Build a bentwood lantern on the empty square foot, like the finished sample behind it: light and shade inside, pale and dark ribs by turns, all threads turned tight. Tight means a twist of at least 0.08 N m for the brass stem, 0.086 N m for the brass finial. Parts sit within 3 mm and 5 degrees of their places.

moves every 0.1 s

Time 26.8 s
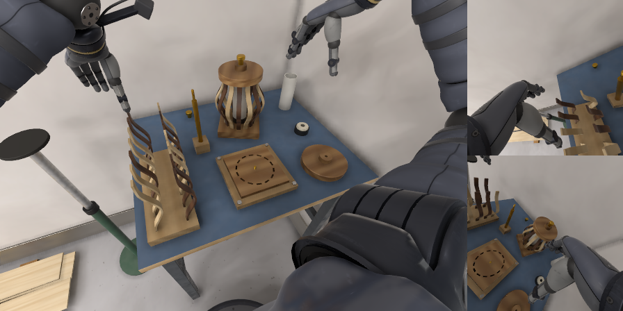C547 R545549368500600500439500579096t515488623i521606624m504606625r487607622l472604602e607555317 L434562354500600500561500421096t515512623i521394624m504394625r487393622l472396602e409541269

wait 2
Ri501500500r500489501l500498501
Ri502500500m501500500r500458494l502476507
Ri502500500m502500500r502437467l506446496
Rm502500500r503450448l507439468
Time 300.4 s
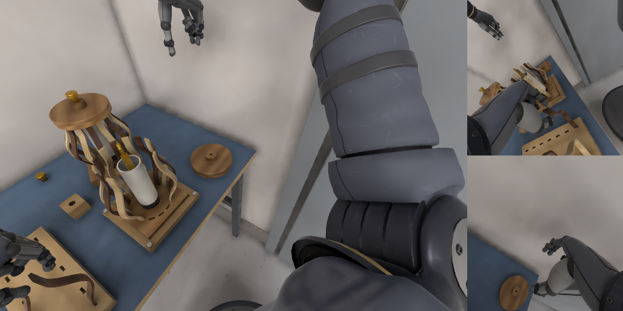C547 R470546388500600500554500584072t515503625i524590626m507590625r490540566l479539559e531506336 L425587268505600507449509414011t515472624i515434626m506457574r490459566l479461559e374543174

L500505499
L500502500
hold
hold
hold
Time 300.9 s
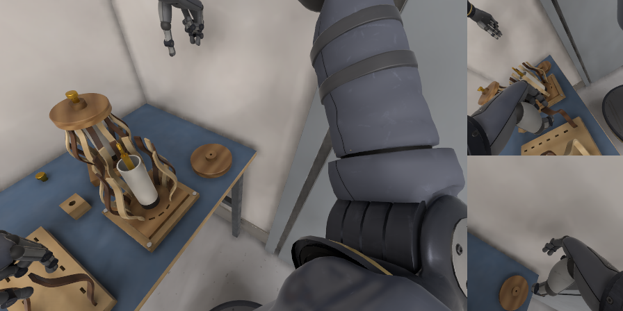C547 R470546388500600500554500584072t515503625i524590626m507590625r490540566l479539559e530506336 L425588268505600507449508414011t515472624i515434626m506457574r490459566l479461559e374544174

Lt499497501i500506500
hold
Lt500496500i501506500
Lt500494500i501506500
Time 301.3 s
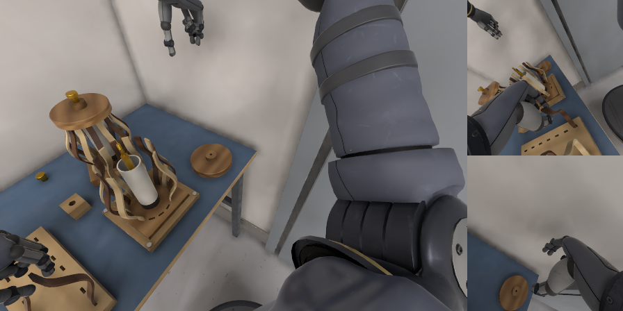C547 R470546388500600500554500584072t515503625i524590626m507590625r490540566l479539559e530506336 L425588268505600507449508414004t515468625i516441626m506457574r490459566l479461559e374544174

Lt500494500i501506500
Lt500495500i501506500
Lt500494500i500506500
Li500504499
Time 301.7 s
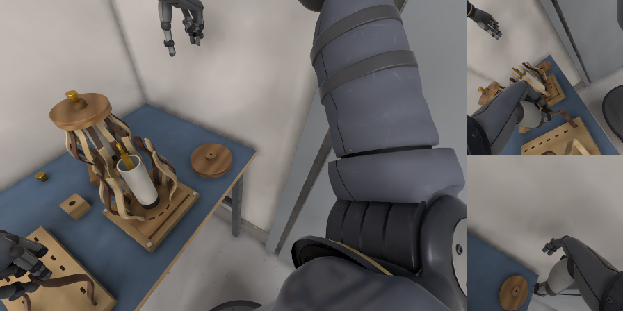C547 R470546388500600500554500584072t515503625i524590626m507590625r490540566l479539559e530506336 L425588268505600507449508414000t515463625i516446626m506457574r490459566l479461559e374544174

Lt502485494i503516493m500500499r500500499l500500499
Lt504470486i506529485m500500497r500500497l500500497
Lt506459476i508536476l501500497
Li507534477m500500497r500500497
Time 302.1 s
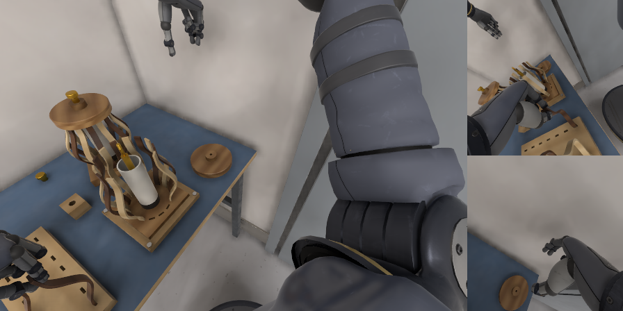C547 R470546388500600500554500584072t515503625i524590626m507590625r490540566l479539559e531506336 L425588268505600507449508414000t515462624i517449625m506457572r490459563l479461557e374544174

Lt506458476i508537476m500500497r500500497l501499498
Lt506460477m500500497l500500498
Lm500500497r500500497l500500498
Lt506461478m500500497l500500498
Li509539475m500500497r500499497l500499498
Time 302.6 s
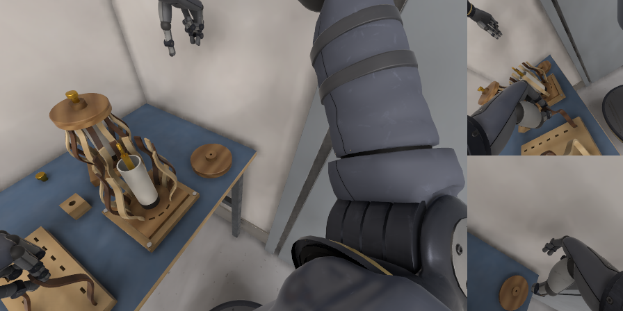C547 R470546388500600500554500584072t515503625i524590626m507590625r490540566l479539559e531506336 L425588268505600507449508414000t515461624i517448626m506456567r490459559l479460554e374544174

L500493500t505466482i507534480m500500497l500499498
L500482500t504470486i506531484m500500497r500499498l500499498
L501473501t504473488i505528486m500499498e501488502
L502470502500501500500t504475489i505526488r499499499l500499499
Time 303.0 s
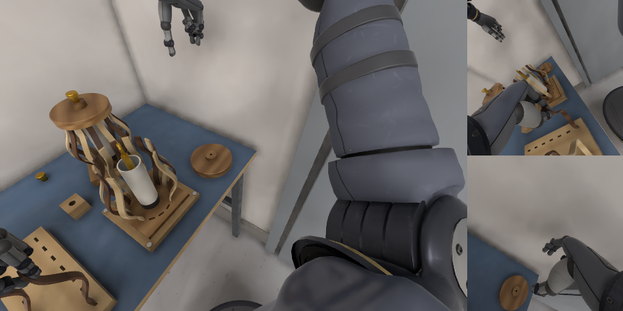C547 R470546388500600500554500584072t515503625i524590626m507590625r490540566l479539559e531506336 L425583268505600507449509414000t514461624i517448626m506456564r490458557l478459552e374541174

L506474508500506500500t505476490i504523489m500499499r499499499
L514482518500513500500t506477491i504522490
L522490528500519500500i504521491r500499499
L528496535500524500500t506477491i504520491
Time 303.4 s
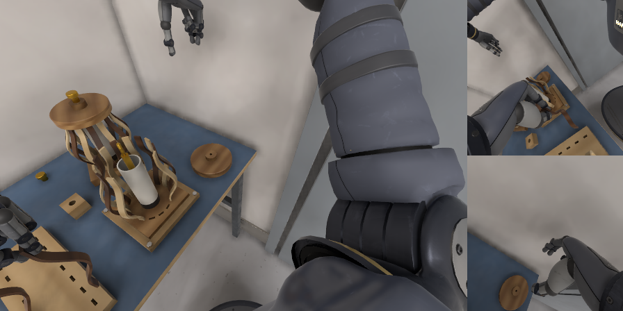C547 R470546388500600500554500584072t515503625i524590626m507590625r490540566l479539559e531506336 L431573276506600507435509425000t513462625i517449626m506455563r490457556l478458551e372535188

L532500539500527500500t506478491e498490568
L534501539500527500500i504519492
L534502539500527500500
L532503539500527500500t506478492i504519492
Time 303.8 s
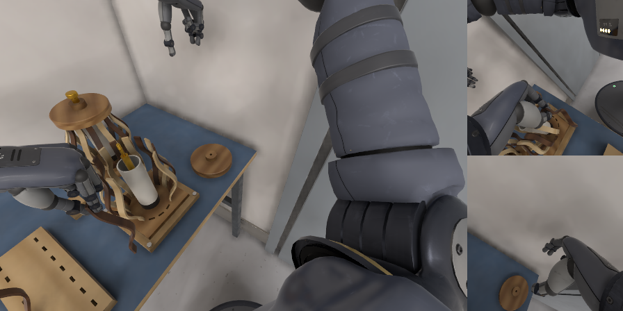C547 R470546388500600500554500584072t515503625i524590626m507590625r490540566l479539559e530506336 L446573292507600503410508457000t514462625i517449626m506455563r490457556l478458551e374533219

L531505539501527499500e522509567
L530506540501527499500e529509565
L528506538500526500500i504518492e534511561
L526506535500524501500e538511555
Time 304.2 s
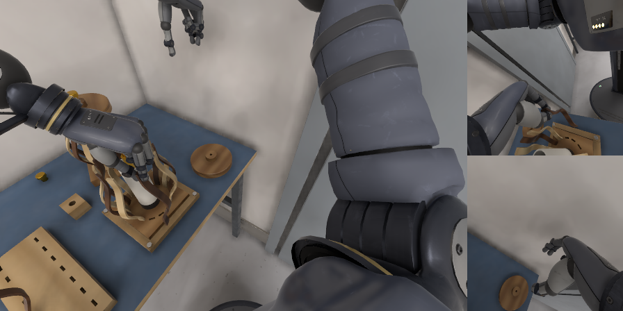C547 R470547388500600500554500584072t515503625i524590626m507590625r490540566l479539559e531506336 L459575309509600499400509497000t514462625i517449626m506455563r490457556l478458551e386538248

L518506530501519500500e534509542
L504506525501514500500e526507528
L491506518501509500500e516504516
L484506511e505506506
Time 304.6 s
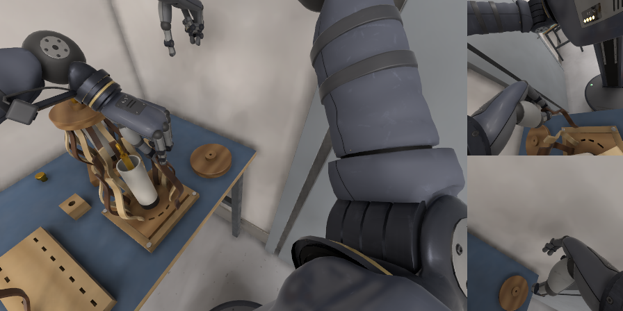C547 R470546388500600500554500584072t515503625i524590626m507590625r490540566l479539559e530506336 L462578320509600498402509520000t514462625i516448626m506455563r490457556l478458551e398541261

L483505507e499505500
L486503504e498503499
L491502503e499500499
hold
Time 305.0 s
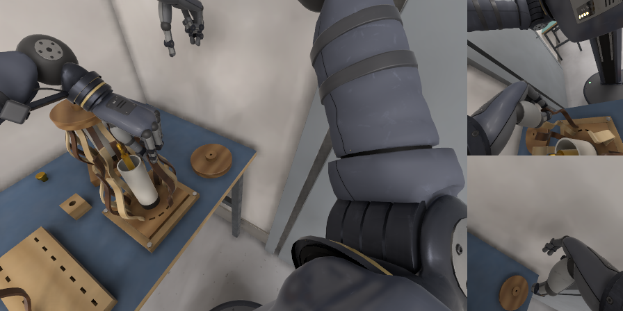C547 R470547388500600500554500584072t515503625i524590626m507590625r490540566l479539559e531506336 L456580323509600498402509520000t514462625i516448626m506455563r490457556l478458551e398543261

hold
hold
hold
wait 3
L498501499500498500500
